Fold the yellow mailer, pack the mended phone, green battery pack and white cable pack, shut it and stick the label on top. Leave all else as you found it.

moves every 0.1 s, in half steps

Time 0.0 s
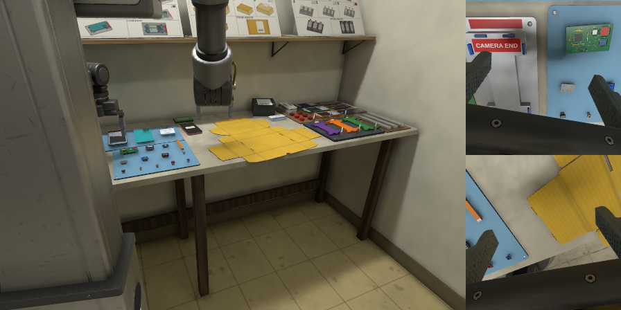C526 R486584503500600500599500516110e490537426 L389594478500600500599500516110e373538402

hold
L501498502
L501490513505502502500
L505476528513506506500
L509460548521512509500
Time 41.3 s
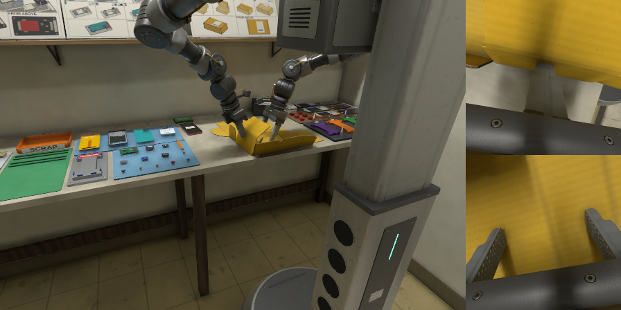C526 R539613530469594487462500592089e615519531 L514602503536592517543500410000e448502460

L470492533
L438480549
L425476571
R506512498501500497488 L438476581500500500516e511468528
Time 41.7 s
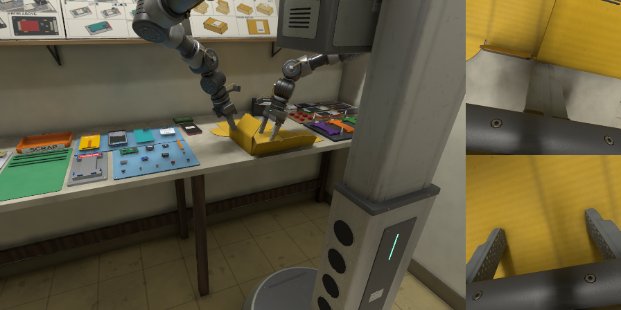C526 R539613530469594487462500592089e615519531 L503598514536592517543500410000e447498461

R530486494505500496500 L496476566497500503500
R565462489510500494475 L553474541497500508530
R594458488515500494500 L592484504496500510500
R613474485517498493483 L602496481496500510518
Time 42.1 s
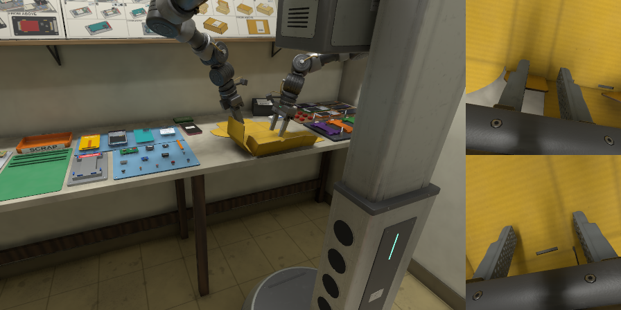C526 R553608528473596494462495592057e626517534 L513594520532594515543500410039e455494470

R619494480516498491500 L595512462496500510500
R617500481516500491487e594490503 L587522459497500508518e554522532
R616504484515500490500 L579540462497500508500
R615506482513500490487 L574556468495500509518
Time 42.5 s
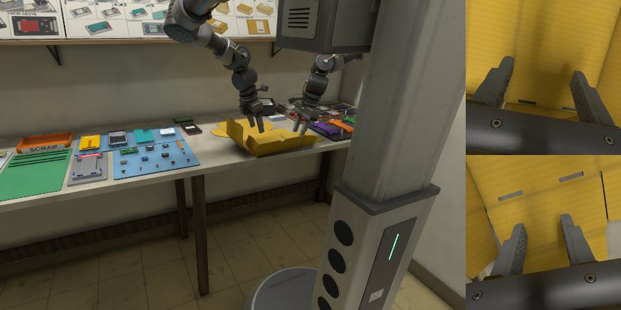C526 R576608525479598505461487591032e645515535 L530600513527596513543500410071e465499476

R609508465514500492500 L561574475496500510500
R597510442516500491487 L546580481496500510500
R566514418516498491500 L523566488
R527518405516500491487 L507540495
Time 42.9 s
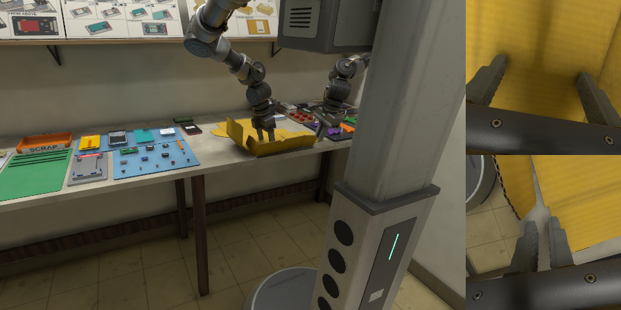C526 R593610512484597515460479589006e658518530 L538613510521597510543500410080e478510479

R473520416515500490500e416558480 L496522500
R433516441513500490500e369556484 L497516499
R438510473509500494500 L497518499
R471506492
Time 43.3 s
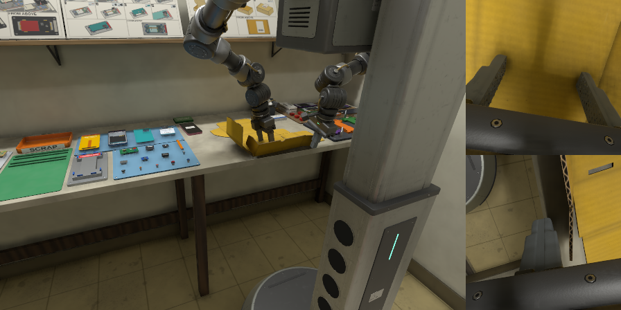C526 R584612502488597523459474587000e641528526 L538614510522597511543500410080e479511478

hold
R501502504500500500500
hold
hold
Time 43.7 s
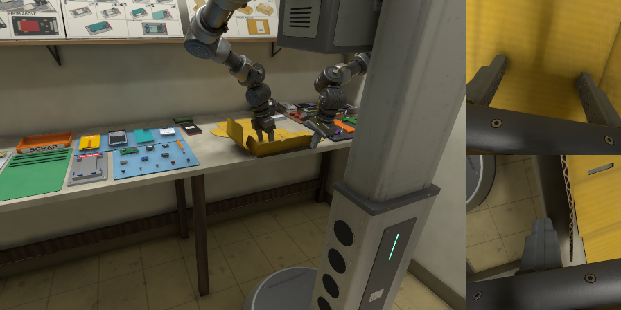C526 R584612502488597523459474587000e640528526 L538614510521597510543500410080e479511478

hold
hold
R500502504
R498502505
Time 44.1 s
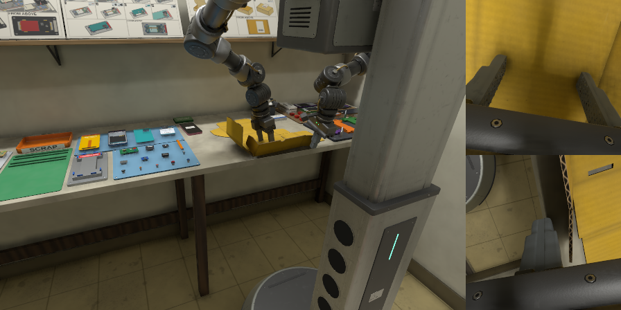C526 R584613502488597523459474587000e640528526 L538614510521597510543500410080e479511478

hold
hold
hold
R506500526500498500500
R511500549500496500500
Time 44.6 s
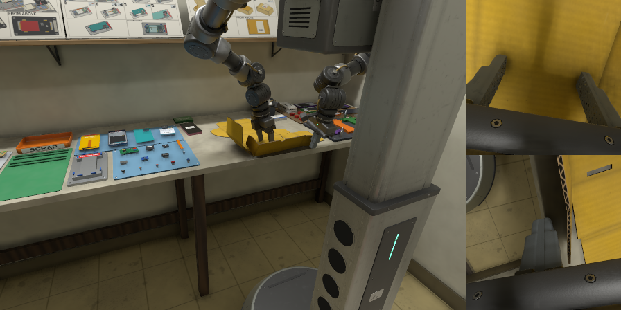C526 R584613503488597523458474587000e641528527 L538614510522597510543500410080e479511478

R504498565500496500500
R490496560498498501500
R474492553490500506500
R465490546479500513500
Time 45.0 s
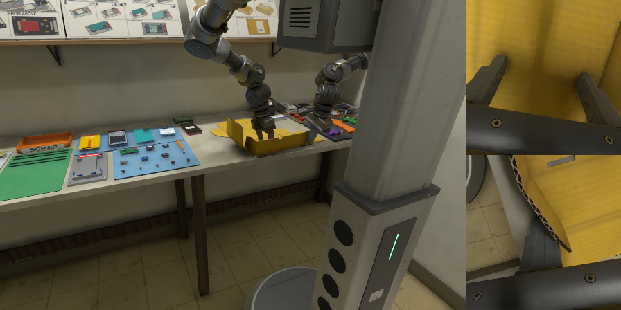C526 R583612514487597521457475587000e645522530 L538614510521597510543500410080e479511478

R468490532474498517500
R475492519475498519500e528476510
R480492508476498516500e526482507
R480492508476496516500e521488504
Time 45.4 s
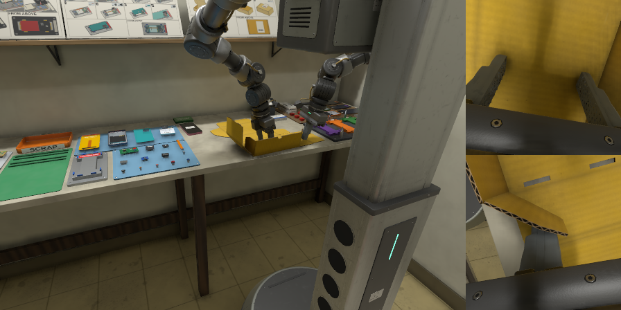C526 R578610519476597504458486590000e650518533 L538614510521597510543500410080e479511478

R465494505475496519500e512494502
R454496503471496520500e498500501
R448492495473494519500
R451492485478494515500
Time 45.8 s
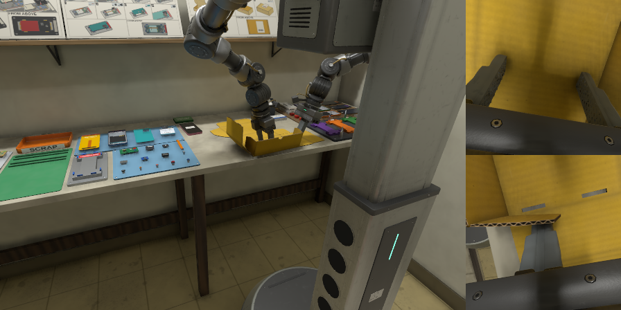C526 R570609519464592486456497590000e651517533 L538614510521597510543500410080e479511478

R453496474487496510500
R456504466
R467508460
R477510458
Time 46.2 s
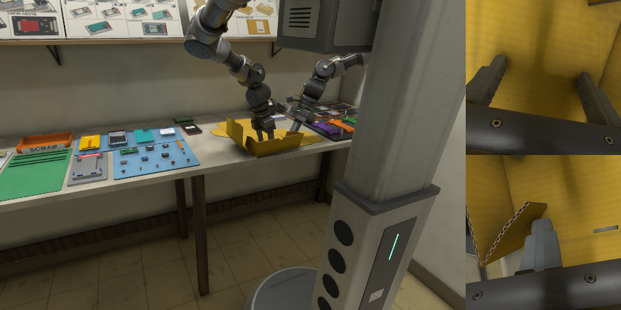C526 R562608512461590480455500589000e645520532 L538614510521597510543500410080e479511478

R487510462
R493508471
R497506482
R499506496
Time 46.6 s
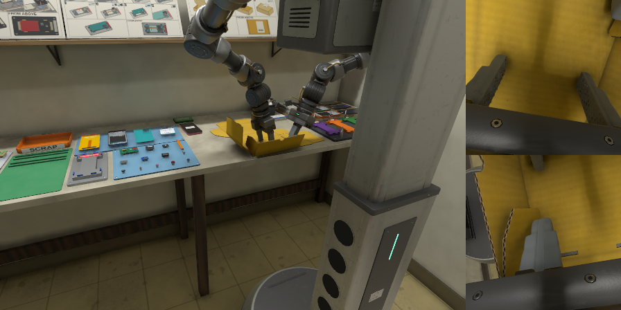C526 R560610506461590480455500589000e644523530 L538614510521597510543500410080e479511478

R491506536503500492500
R487506574508500482500
R498502598510500477500e441462530
R522504597512500476500e459460527
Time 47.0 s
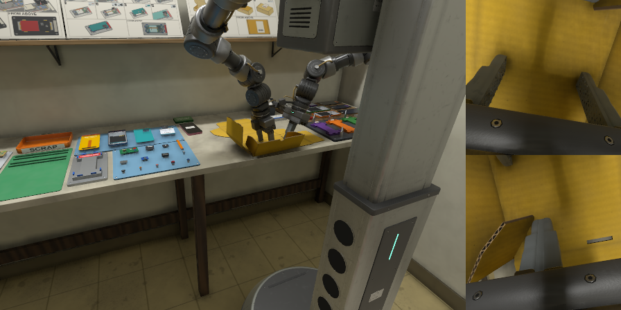C526 R559611517469594484455500589000e636519533 L538614510521597510543500410080e479511478

R545502592512500476500e479462523
R557500587512500476500e488466520
R557500594512500476500
R545502596512500476500
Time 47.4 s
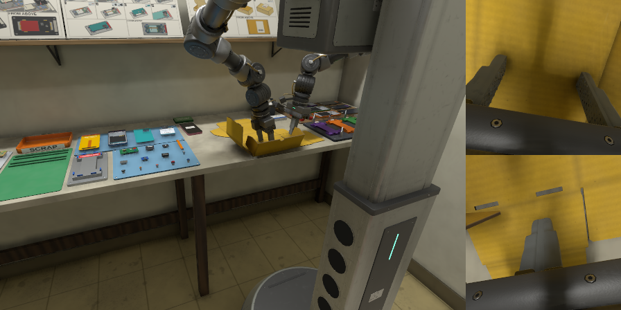C526 R569611535485599492455500589000e633512537 L538614510521597510543500410080e479511478

R524510598512500476500
R509518593512500476500
R499522563509500484500
R498518527
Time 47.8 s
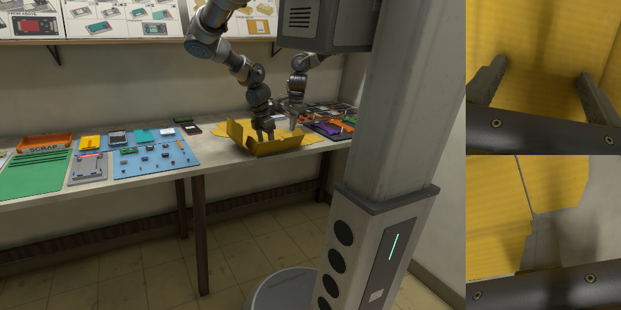C526 R572613551499600499455500589000e622510538 L538614510521597510543500410080e479511478

R500516504
R500510500
hold
hold
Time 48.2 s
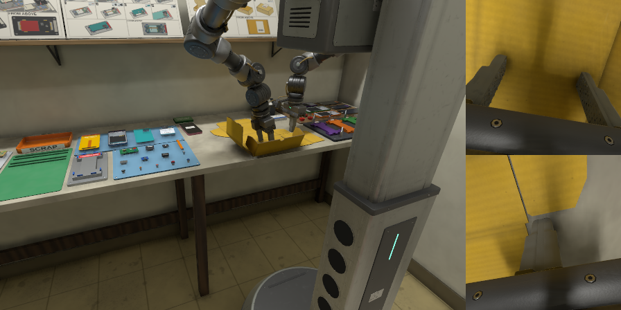C526 R573615552500600500455500589000e621511537 L538614510521597510543500410080e479511478

hold
R491502499
R486502497
R486496497
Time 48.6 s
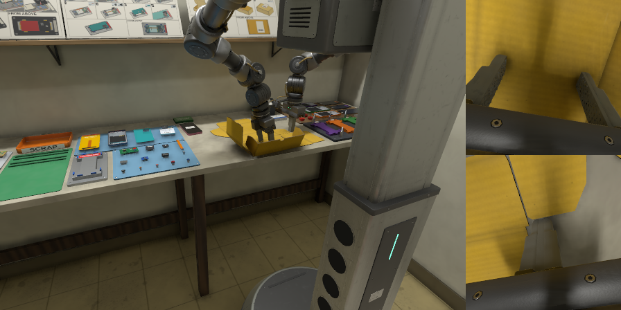C526 R571615551500600500455500589000e620511537 L538614510521597510543500410080e479511478

R494492500
hold
hold
hold
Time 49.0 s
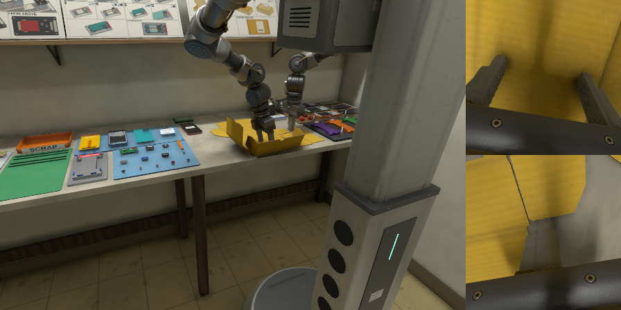C526 R571614551500600500455500589000e620511537 L538614510521597510543500410080e479511478

R501502504
R504504505
R504508505
R501512502
